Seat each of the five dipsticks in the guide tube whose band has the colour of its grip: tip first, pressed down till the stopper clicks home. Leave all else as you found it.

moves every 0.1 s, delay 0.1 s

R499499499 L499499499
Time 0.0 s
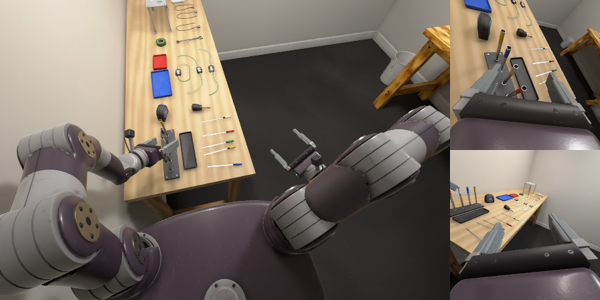C561 R549659345444506583574457553094e597590305 L440676354540551576591471472094e426582289

R498500499502499497500 L498495499500499500500
R497500500505497492500 L496488499500497500500
R494501501511493485500 L493474499500493500500
R491503502517489476496 L489460498500488500500
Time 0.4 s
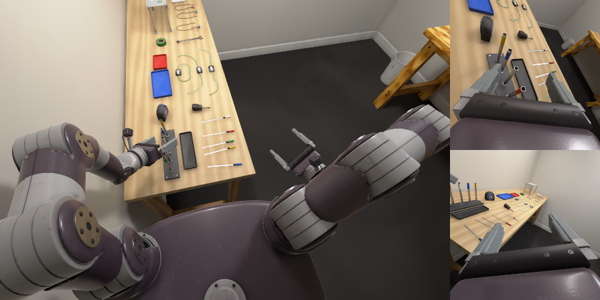C561 R548659345441506581566445552094e596590306 L439671354536551578593471477094e427577286

R489503503523486470500 L486447498500485500500
R488502503526485468496 L484441498500484500500
R488500503528484467500 L483437498500483500500
R488499503530484467494 L482436498500482500500
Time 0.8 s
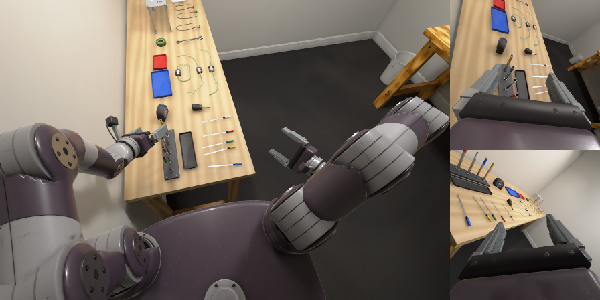C561 R543661347429509569521408534086e591588311 L432647354516551584596471499094e435558272

R488498503531484469500 L483437498500482500500
R488497503531483470494 L483438498500482500500
R489496503532482471500 L484442498500484500500
R489495502534482473494 L485449498500486500500
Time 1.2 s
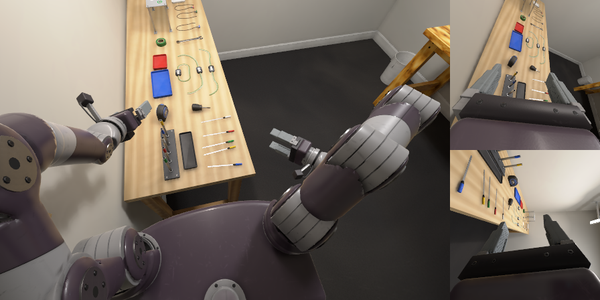C561 R538660349418514556475404488074e585584315 L426622352495551586593471523094e441541259

R489495503535481474500 L487458498501488500500
R490495503535481475493 L490468498501491500500
R490495503536481477500 L493477499500493500500
R490495504537480478493 L496486499
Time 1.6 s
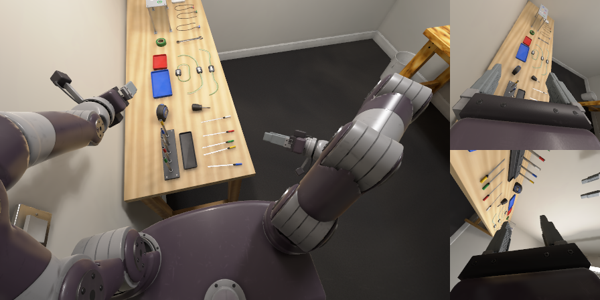C561 R534658350411520541456438435061e579579318 L422608352483551584589471536094e444535251

R491495504537480480500 L498493499500498500500
R491495504537479481493
R491496504537479482500
R491497505538478484494
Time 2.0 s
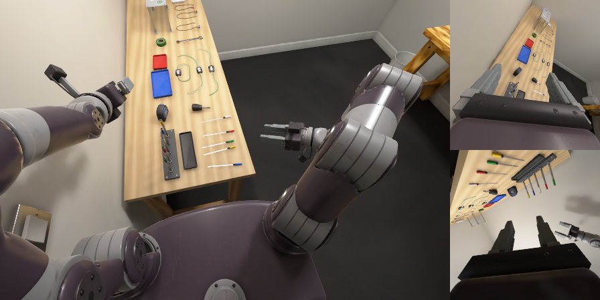C561 R530657352408528527471495405047e573575320 L421606352481551584588471537094e444535249

R492497505538477485500
R492498505538477486495
R492500506539477487500
R492502506538476489496
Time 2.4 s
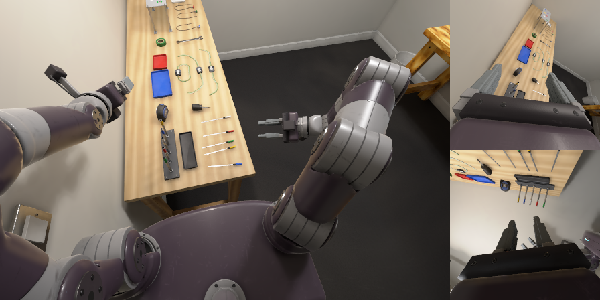C561 R527656355408536513507550414036e567574322 L421606352481551584588471537094e444535250

R492503507538475490500
R492504507538475491497
R492506507538474492500
R491508508538473492500
